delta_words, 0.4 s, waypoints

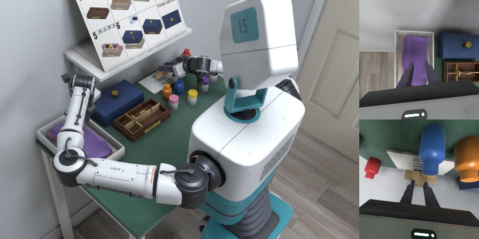R 15 1114 1463, -61 53 59, -70 0 -72, 30. L -275 1053 1019, -16 95 28, 56 -15 82, 37. Base. Camera 1194, 5 70 71, 100 -8 0

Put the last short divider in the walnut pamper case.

R right 30 up 47 near 38 ccw 2 close 30 L right 0 B500500500
